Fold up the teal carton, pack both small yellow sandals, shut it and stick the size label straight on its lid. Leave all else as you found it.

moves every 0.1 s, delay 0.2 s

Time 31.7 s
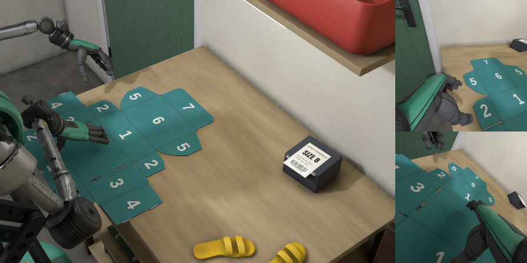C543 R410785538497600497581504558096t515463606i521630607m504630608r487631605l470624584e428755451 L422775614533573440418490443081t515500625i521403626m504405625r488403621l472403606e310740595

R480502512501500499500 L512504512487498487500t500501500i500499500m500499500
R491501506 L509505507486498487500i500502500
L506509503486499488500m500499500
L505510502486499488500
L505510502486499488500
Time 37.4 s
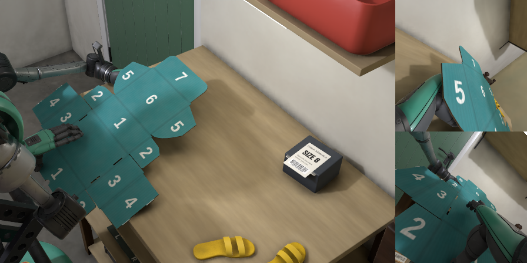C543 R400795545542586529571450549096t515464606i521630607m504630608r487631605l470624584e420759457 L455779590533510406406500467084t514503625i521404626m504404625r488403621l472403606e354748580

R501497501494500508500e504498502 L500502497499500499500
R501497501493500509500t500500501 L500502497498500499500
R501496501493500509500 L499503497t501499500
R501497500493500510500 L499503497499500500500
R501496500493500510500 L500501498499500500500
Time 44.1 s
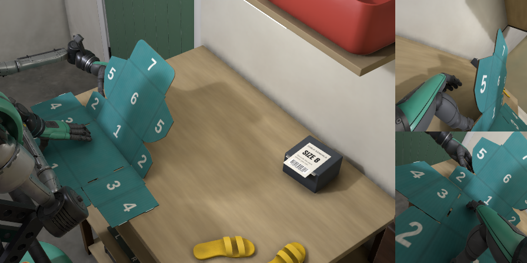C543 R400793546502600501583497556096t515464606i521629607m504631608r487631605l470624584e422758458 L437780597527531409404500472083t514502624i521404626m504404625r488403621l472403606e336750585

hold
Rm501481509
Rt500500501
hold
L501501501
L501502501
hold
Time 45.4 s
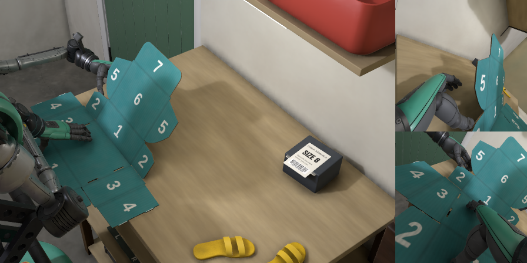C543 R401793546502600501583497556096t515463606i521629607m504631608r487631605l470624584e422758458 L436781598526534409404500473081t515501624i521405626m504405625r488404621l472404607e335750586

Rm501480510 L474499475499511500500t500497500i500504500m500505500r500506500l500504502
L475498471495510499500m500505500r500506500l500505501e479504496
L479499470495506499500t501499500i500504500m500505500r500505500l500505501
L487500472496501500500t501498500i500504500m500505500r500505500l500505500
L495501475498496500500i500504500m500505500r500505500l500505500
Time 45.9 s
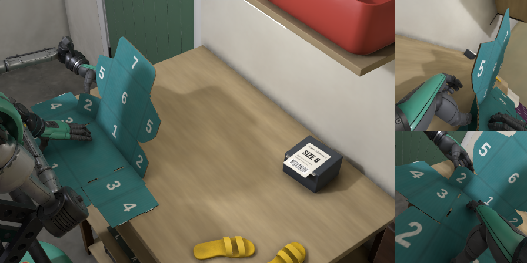C543 R401793546502600501583497556096t515463606i521629607m504631608r487631605l470624584e422758458 L423781585513536408401500486064t514492625i521412626m504413625r488415621l472412609e323752584

Rm501480510 L501501480500492500500t501498500i500504500m500505500r500505500l500505500
L503501485500490500500t501498500i500504500m500505500r500505500l500505500
Rt500501500 L504500487499490500500t501497500i501504500m500505500r500505500l500505500
L505500487499490500500t501497500i501504500m500505500r500505500l500505500
L505501490500491500500t500496500i501500500m500505500r500505500l500505500
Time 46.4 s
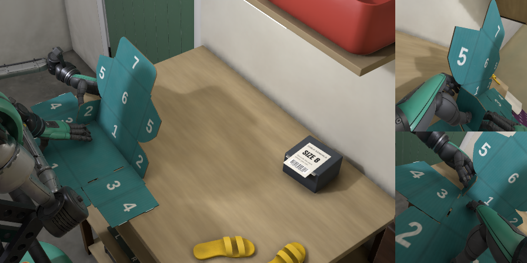C543 R401793546502600501583497556096t515463606i521629607m504631608r487631605l470624584e422758458 L423781575524535409403500474054t515488625i521418626m504421625r488422621l472421609e313755578

L504500494500492500500t500502500m500505500r500505500l500505500
L503500496500492500500i500499500m500505500r500505500l500505500
L503501496500492500500m500505500r500504500l500505500
L503501495500492500500m500505500r500504500l500505500
Rm501479510 L503500495500492500500m500505500r500504500l500505500
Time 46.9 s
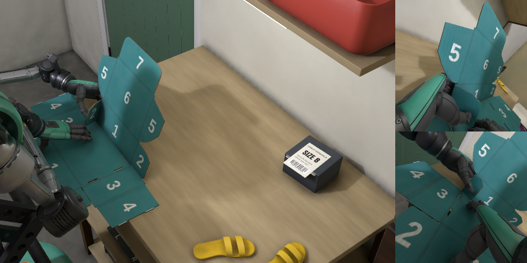C543 R401793546502600501583497556096t515464606i521629607m504631608r487631605l470624584e422758458 L425781572538535414408500460051t514490625i521418626m504429625r488430621l472429609e307756573

L503500497500493500500m500505500r500504500l500505500
L502500498500495500500t501497500m500501500r500498500l500499500
L501500499500496500500t501490499i500504499m500500499l501495500
L501500499500496500500t501489499i500505499
L501501500500496500500t501490499i500505499m500503499r500501500l500499500
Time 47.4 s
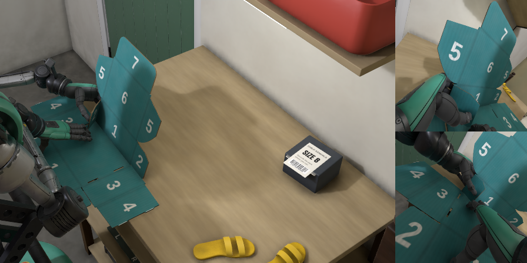C543 R401793546502600501583497556096t515464606i521629607m504631608r487631605l470624584e422758458 L426780570547534419413500450047t514488625i521419625m504434625r488432621l472431609e304756570

L501501500500496500500t501493499i500504500m500504499r500503500l500503500
Rm501479511 Lt501494500i500504501m500505500r500504500
Lt500495500m500505500l500503500
Lt500494500i500504500m500505500r500503500l500503500
Lt500492499i500506499m500507499r500504500l500504500
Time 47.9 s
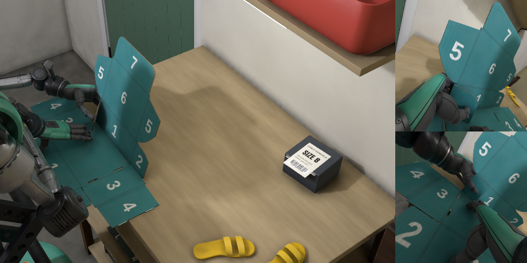C543 R401793546502600502583497556096t515464606i521629607m504631608r487631605l470624584e422758458 L426781570551534421416500446032t515478624i521426625m504436625r488435621l473433609e302756568

Rt500499500m501479510 L501501500t500491498i500506499m500508498r500504500l500504500
Lt500491498i500506499m500509497r500504500l500504500
L501501500t500492498i500505499m500510497l500503500
Lt500493499i500505499m501510497r500503500l500503500
Lt500493499i500504499m501510497
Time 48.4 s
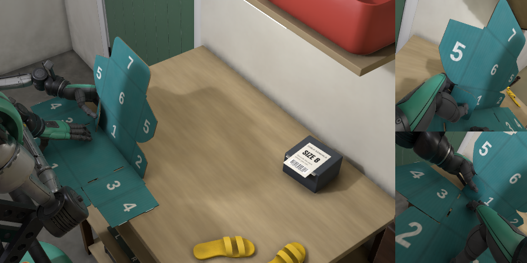C543 R401793546502600502583497556096t515463606i521629607m504631608r487631605l470624584e422758458 L427781570551534421416500446016t515469622i521434624m504441625r488440621l472439609e303756568

Lt501493499i499504500m501510497r500503500l500502500
Lm500507498l500502500
L501501504t500500499i500499500m500501499r499500500l500501500
L502500508500502500500t500503500i501497500m500497500r500498500l500498500
Rm501479509 L503500510t500504500i501496500m500497500r500497500l500497500
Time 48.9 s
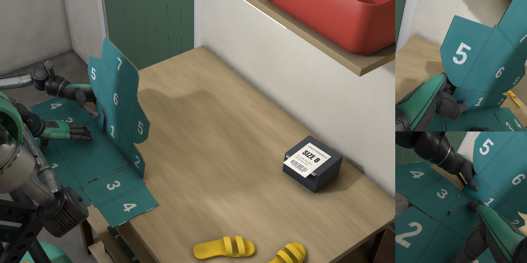C543 R401793546502600502583497556096t515463606i521629607m504631608r487631605l470624584e422758458 L427780570551534421416500446006t516464622i520439624m504446625r488444621l472442609e303757568

L503500509500502500500t499504500i500497500m500498499r501496500l500496500
L501501508500503500500t499503501i500498500m500498500r500496500l500496500
L499501509500505500500t499506501i500495500m500494500r500493500l500493500
L499501509500505500500t499514501i500486501m500485500r500486500l499485500
L499500510500505500500t500522501i500478501m500480500r500482500l499483500
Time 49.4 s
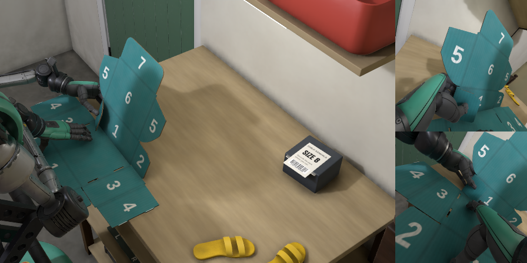C543 R401793546502600502583497556096t515463606i521629607m504630608r487631605l470624584e422758458 L427781574546534418413500451021t515472623i521432624m504439625r488437621l472435609e306756571

L497500512501504501500t500529499i500473499m500478500r500479500l499480499
L496499515502503501500t500525499i500480499m500480500r500480500l501482498
Rm501480509 L495500516502502501500t500511500i500491500m500486500r500486500l501488497
L494500517502502501500t500500501i500499501
L490499522504502503500t500496501
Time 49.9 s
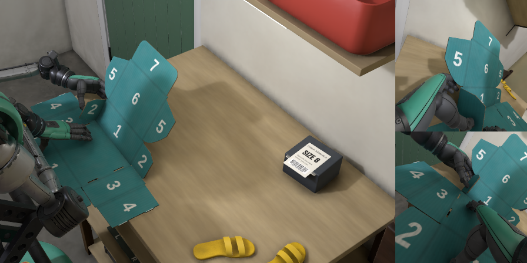C543 R401793546502600502583497556096t515463606i521629607m504630608r487631605l470624584e422758458 L425780580541536416410501456084t515504623i521400624m504410625r488409622l472408608e308755574

L486497526507501504500l501500501e491488516
L489498520t500498500i500501500e491490512
L495499508502500501500i500502500
Li500504500l500499500
hold
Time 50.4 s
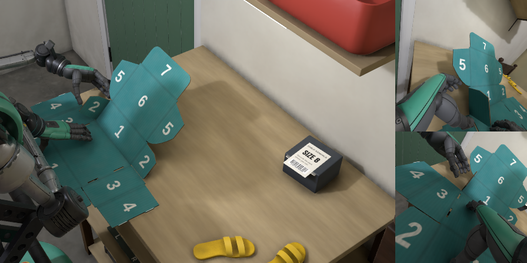C543 R401793546502600502583497556096t515463606i521629607m504630608r487631605l470624584e422758458 L420780590538544418409500458082t515501624i521402625m504406625r488405622l473406607e306751580

L501501501
Rm501481509e487506493
Re473512487
R498513497m501481509e464514485
Re462513486
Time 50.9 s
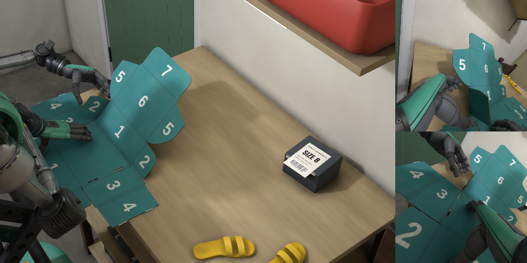C543 R401793546502600501583498556096t515463606i521629607m504630608r487631605l470624584e417760456 L420780590538544419409500458080t515501624i521406625m504406625r488405622l473405607e306751580

Re460511487
Re458508489
R498511497t500503503i500498503m500488508r500497503l501497504e460506491 L500500501t500497500i500503500m500503500r500503500l500502501
R499501497t500509508i500492507m500489509r500491507l502492509e473503498 L496498501502502502500t500492500i500509500m500508500r500508500l500507502
R500490496t500512509i500487510m500487510r500487510l502489511 L490495501504504504500t500488500i500512500m500512500r500512500l500511502
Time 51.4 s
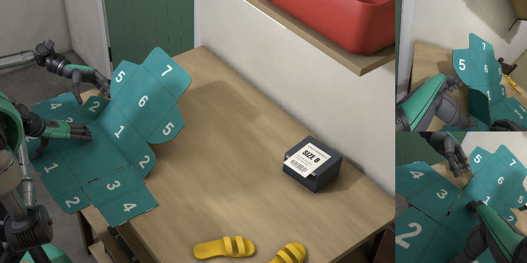C543 R400793546501600501583498556096t515464607i521629608m504630608r487630605l470623585e398765450 L420780590538544419409500458079t515500624i521406625m504406625r488406622l473405607e306751580

R506488493498500506500t500510507i500485510m499485510r500488509l501489510 L481490501507508506500t500488500i500512500m500512500r500512500l500510501
R514491486501501505500t500508505i500487509m500486509r500488508l501489509 L474487500509510507500t500489500i500512500m500512500r500512500l500511500
R524492476504501506500i500488507m500488508r500488507l500490507 L470484500511512508500t500491500i500505500m500505500r500505500l500505500
R533491469506501506500t500503502i500487505m500488506r500488505l500490506 L471485499512512509500t500498500i500505500m500505500r500505500l500505500
R538491465507502507500t500503502i500486503m500487503r500488502l500491505 L477487498512512508500t500498500
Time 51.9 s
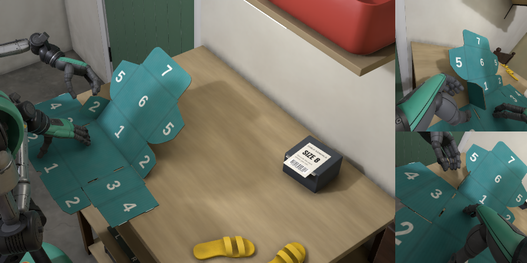C543 R405788541494600502583504556096t515478618i521610622m504613622r487611619l472606601e398765444 L409775590522558421405495470044t515483624i521424625m504424625r488423622l473422609e299743587

R540490464508502507500t500506503m500488501r500494500 L484488496513512505500t500497500i500503500
R540489464508502506500t500508504m500495500r500495500 L492489495514512502500t501487498i500507499m500504499
R540489464508502506500t500511504m500496500r500497500e519472448 L498491493515512500500t500498500i500501500m500501500
R538491464509501507500t500512503r500497500 L502492493515511500500t500502500i500498500m500499500
R537492466510500507500t500503501i500498500m500499500 L503493492515511499500
